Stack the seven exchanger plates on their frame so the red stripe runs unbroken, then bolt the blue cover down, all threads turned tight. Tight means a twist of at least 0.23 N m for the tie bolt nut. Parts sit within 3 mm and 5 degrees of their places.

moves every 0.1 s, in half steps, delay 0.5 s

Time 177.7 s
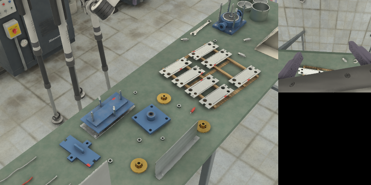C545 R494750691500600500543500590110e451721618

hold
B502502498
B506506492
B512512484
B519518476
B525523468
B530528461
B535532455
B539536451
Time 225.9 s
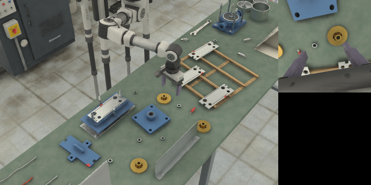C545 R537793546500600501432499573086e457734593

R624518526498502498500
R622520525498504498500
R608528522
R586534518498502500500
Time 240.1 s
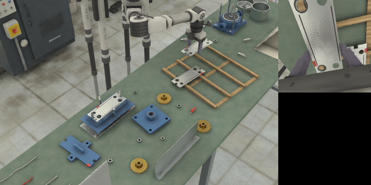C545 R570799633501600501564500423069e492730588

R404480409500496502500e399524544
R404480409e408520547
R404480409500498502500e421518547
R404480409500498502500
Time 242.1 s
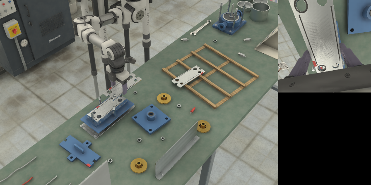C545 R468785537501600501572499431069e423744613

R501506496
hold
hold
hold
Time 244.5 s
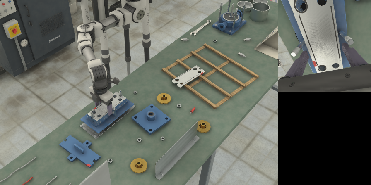C545 R451801522502600499574498432081e426752608

R591478557500504500500
R609502568500504500500
R613506571500504500500
R615508573500504500500
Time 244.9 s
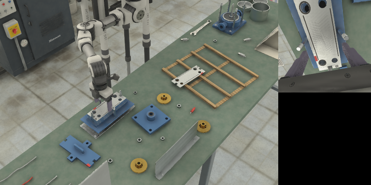C545 R452793522501600499574498432084e427748608

R615510575500504500500e507506491
R617514575500504498500
R617516573502504498500
R615520573502504498500
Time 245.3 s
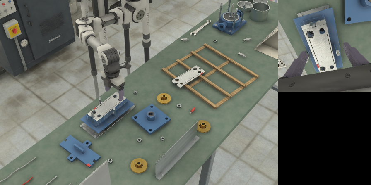C545 R468785533501600499572498431086e425744611

R615524573500504500500
R613526573500504500500
R613526573500504498500
R613528573500504498500
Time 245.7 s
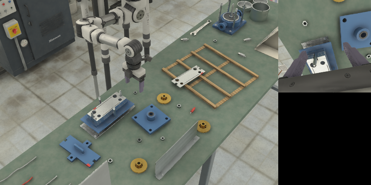C545 R492787548500600498570498429086e427744609

R613528573502504500500
R613526573502504500500
R611526570500504498500
R598532565500504498500
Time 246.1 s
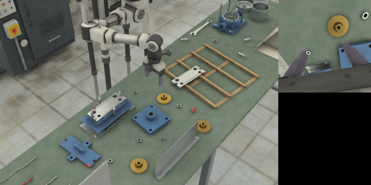C545 R513791562500600499568499427086e435744602

R581540554
R552542534
R524538516
R506522503
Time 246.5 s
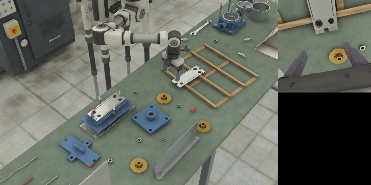C545 R539798579499600500565500424086e451743593

R500508500
hold
hold
R500514500500502500500
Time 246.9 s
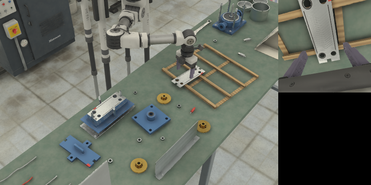C545 R556806590499600500564500423086e467745587

R502528500
R502534502
R502530502500500498460
R500518500500500498460
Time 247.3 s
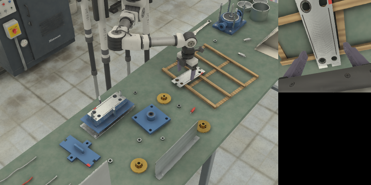C545 R557809591500600500564500423086e467747587

R500508500500500500460
R500502500500500500460
R500502500500500500490
R500502500500500500490
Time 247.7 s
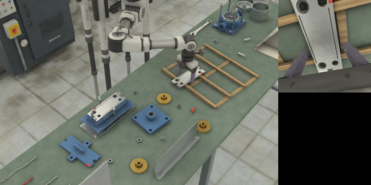C545 R557813591500600500563500423086e468749586

R500502500500500500490
hold
hold
hold
hold
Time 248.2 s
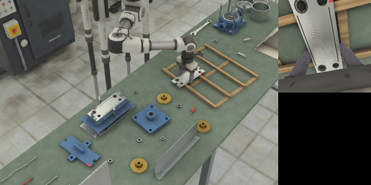C545 R557816591501600500563500423069e468750586

R500482500
R498460498500502500500
R491436495500506500500
R480424487500516500500
R456434471500538500500
R431454458500562500500
R418466450500572500500
R414468449500574500500
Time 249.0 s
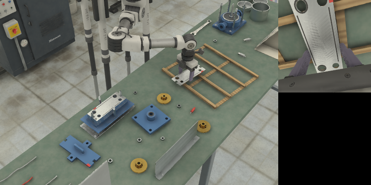C545 R557810590501600500562500422069e467748587

R414468449500574500500
R415466447500574500500
R413466447500574500500
R412468449500574500500
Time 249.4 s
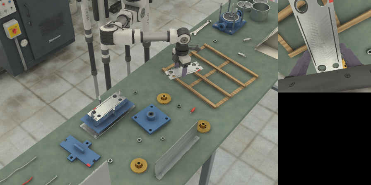C545 R546798584501600500534500406069e458741590

R414472449500574500500
R414478449500574500500
R414484449500574500500
R414488449500574500500
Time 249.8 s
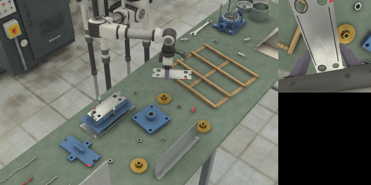C545 R528791573501600500480500402069e444736599

R415492447500574500500
R416494450500574500500
R414498449500574502500
R414500449500574502500
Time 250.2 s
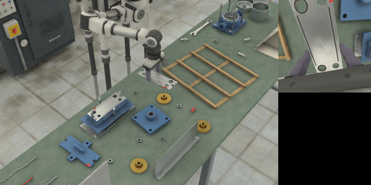C545 R512786564501600500437501422069e433732607

R414502449498572500500
R414500449498572500500
R414500449500574502500
R420498450500574502500
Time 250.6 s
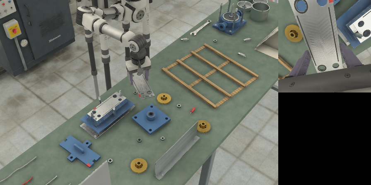C545 R492784552502600501404502473069e428729614

R433504460498566502500
R448510470498556500500
R465518479498532500500
R478524485
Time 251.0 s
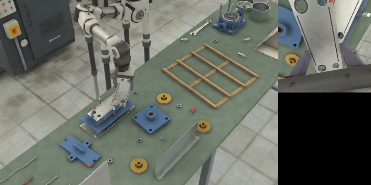C545 R474784541502600500404502527069e425728617

R489518492500500502500
R496508499
hold
hold
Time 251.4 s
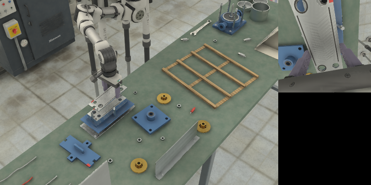C545 R461786533502600499425502567069e426728616

R502514498
R504528499502500498500
R504540499
R502540500
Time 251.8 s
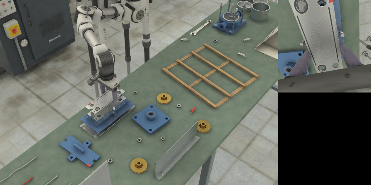C545 R459789531501600499426501567069e426730616

R502534500
R500524500500500500512
R500512500
hold
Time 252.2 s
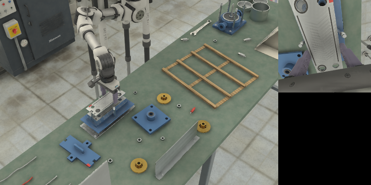C545 R459793531502600500426501567069e426731615

R500502500
hold
hold
hold
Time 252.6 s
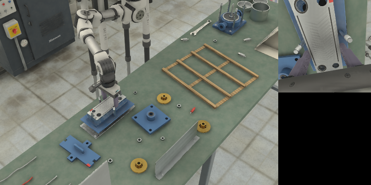C545 R459799531502600500426501567070e425735614

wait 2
R500484500
R500464500
R500440500
R500430500
R500438500
